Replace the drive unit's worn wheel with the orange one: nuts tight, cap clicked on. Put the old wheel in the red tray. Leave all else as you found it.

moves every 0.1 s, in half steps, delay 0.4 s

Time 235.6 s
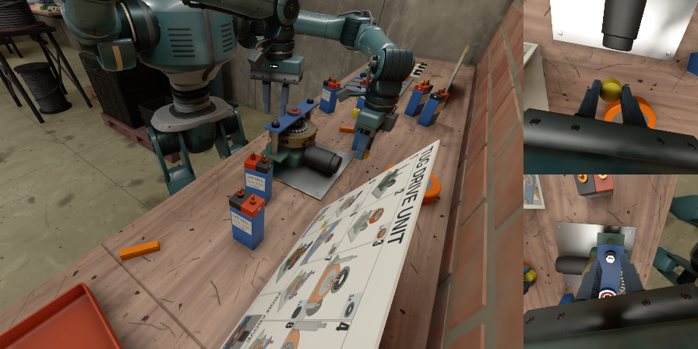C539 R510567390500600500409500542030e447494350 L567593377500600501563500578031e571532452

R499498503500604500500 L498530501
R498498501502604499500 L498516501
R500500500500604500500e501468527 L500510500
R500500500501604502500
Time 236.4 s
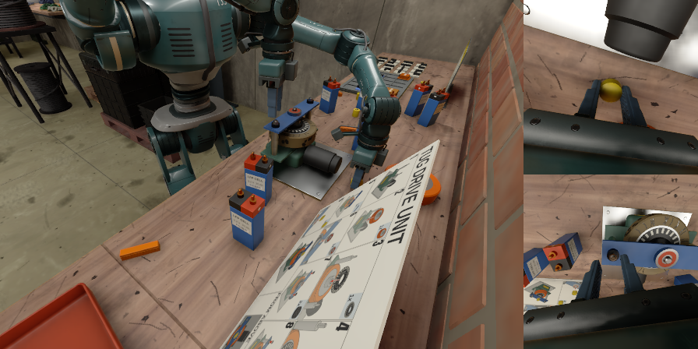C539 R510567390500600500542500591030e447482358 L569614376500600500555500583031e569542450

R500500500500596500500
R500500500501560502500
hold
R502500499500502500500
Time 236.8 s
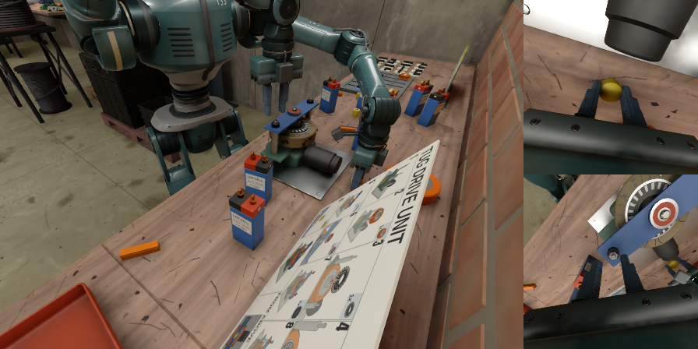C539 R510567390500600500594500534030e448476365 L569614376500600500555500583031e569542450

hold
hold
L500502500
L500500500500500500515
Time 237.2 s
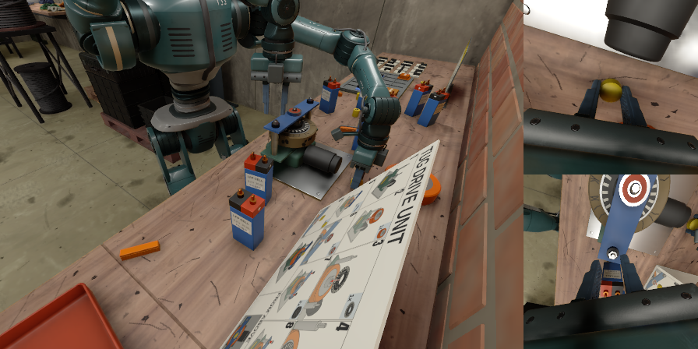C539 R510567390500600500599500488030e448472370 L569614376500600500555500583031e569542450

hold
hold
hold
L500498500
L500492500
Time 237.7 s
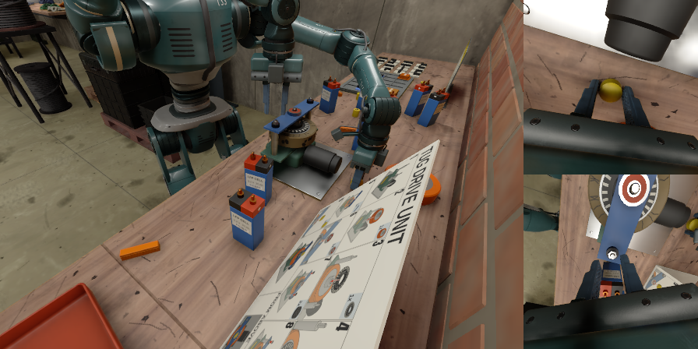C539 R510567390500600500599500488030e448472370 L569614376500600500555500583041e569542450

L500484500
L500470500
L500458500500500500483
L500440500
L498426501
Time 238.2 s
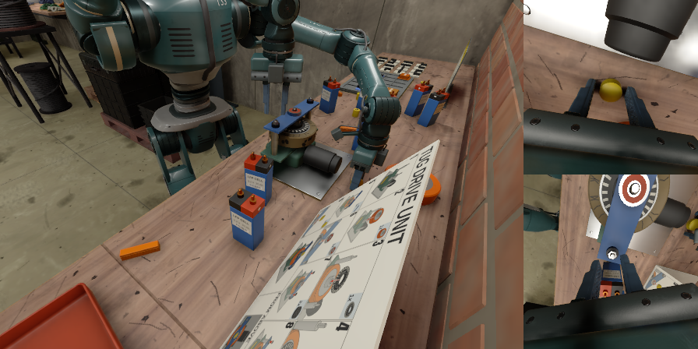C539 R510567390500600500599500488030e448472370 L569614376500600500555500583046e569541450

L494416510501502502500
L488414520
L480420534500502500500
L471428547500504500500
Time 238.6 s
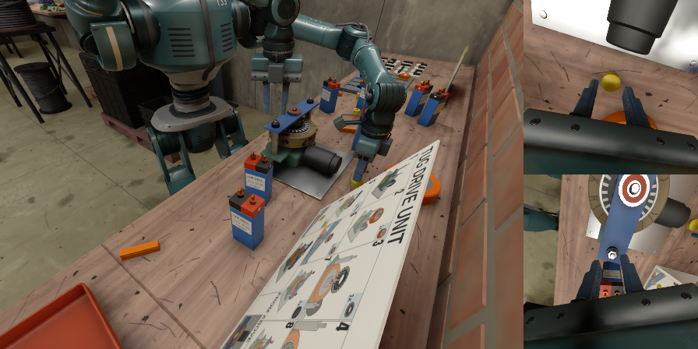C539 R510567390500600500599500488030e448472370 L569605376500600500555500583033e570537451

L465432562
L459438572502502499500
L456444578
L454446579501502502500
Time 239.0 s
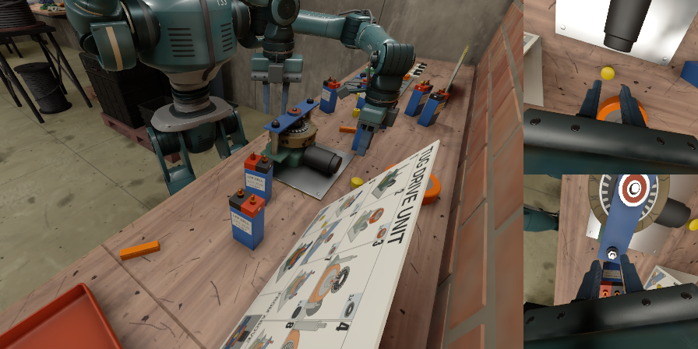C539 R510567390500600500599500488030e448472370 L566587380500600500556500583029e573530456

L454456579501502502500
L454468582
L449482587503502501500
L449494587503504501500
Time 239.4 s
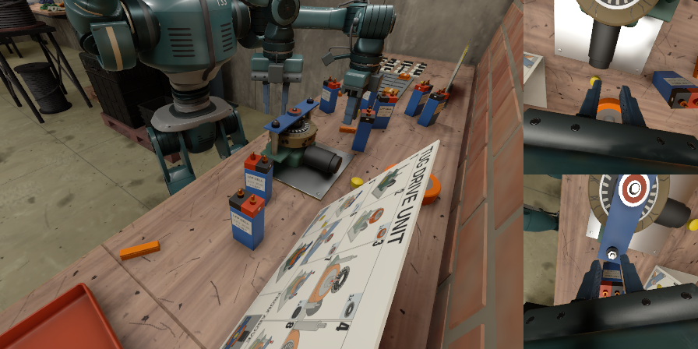C539 R510567390500600500599500488030e448472370 L558572395501600500558500582029e575525469

L455504577e493494563
L464510563
L474512544
L485510526501508502500
